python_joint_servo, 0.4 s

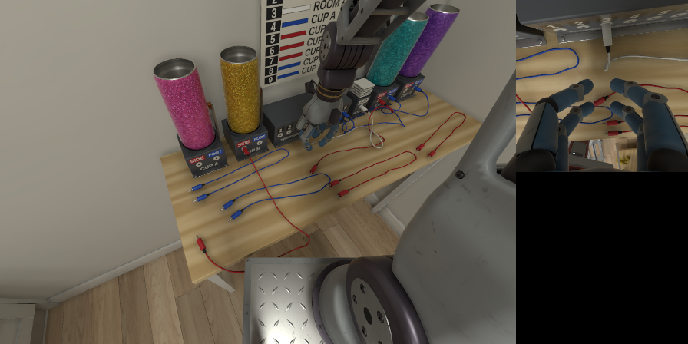R joints -4 15 129 1 35 72, 708 30 83, 2 1 -100, 37 -93 0, 22, tips 18 -19 147, 18 19 147, -18 19 146, -18 -19 147. Torso joints 353. Base. Head 0 55. Camera 304 190 493, 58 0 -82, 0 -100 0
arm.servo_j([-0.068, 0.258, 2.247, 0.013, 0.616, 1.254])
arm.gripper.move(0.022)
arm.move_thumb(0.018, -0.019, 0.147)
arm.move_index(0.018, 0.019, 0.147)
arm.move_middle(-0.018, 0.019, 0.146)
arm.move_ring(-0.018, -0.019, 0.147)
torso.move(0.353)
base.move(0.000, 0.000, 0.000)
head.move(0.000, 0.957)

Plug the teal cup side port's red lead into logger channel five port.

arm.servo_j([-0.030, 0.239, 2.308, -0.008, 0.582, 2.104])
arm.move_thumb(0.018, -0.019, 0.146)
arm.move_index(0.018, 0.019, 0.146)
